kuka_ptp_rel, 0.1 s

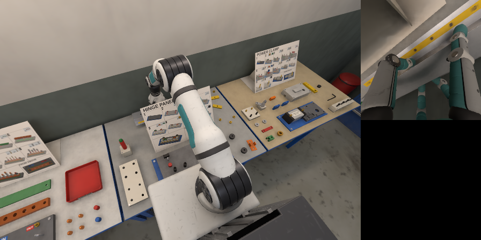R joints -2 61 76 0 43 1, 696 24 62, 0 0 -100, 100 2 0, 49, tips 0 -32 146, 99 -34 140, 17 28 146, -17 28 146, -104 -35 136. Torso joints 833. Base. Head -23 55. Camera 12 159 918, 52 -23 -83, -40 -92 0

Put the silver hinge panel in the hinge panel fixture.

PTP_REL {A1 0.06, A2 -2.97, A3 1.52, A4 0.00, A5 1.46, A6 -0.07}
GRIP(34.0)
SET_middle({middle_x 1.0, middle_y -1.0, middle_z 0.0})
SET_ring({ring_x -1.0, ring_y -1.0, ring_z -0.9})
SET_little({little_x 1.0, little_y 0.0, little_z 0.3})
